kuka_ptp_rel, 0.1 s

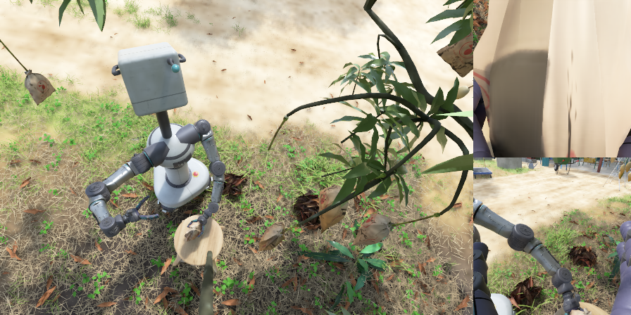R joints 150 76 57 82 1 -81 19, 288 -250 957, 12 99 -7, 98 -11 16, 83, tips 0 -50 96, 8 49 97, -8 49 97. L joints 62 -3 84 40 -11 -27 -14, 421 -142 539, 22 -92 -32, -97 -24 1, 70, tips 0 41 96, 8 -41 97, -8 -40 97. Torso joints 19. Camera 617 -223 2084, -25 33 -91, 61 79 12

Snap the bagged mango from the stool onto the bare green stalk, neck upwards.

L: GRIP(69.5)
L: SET_thumb({thumb_x 0.0, thumb_y -1.4, thumb_z -0.1})
L: SET_index({index_x 0.0, index_y 1.5, index_z -0.7})
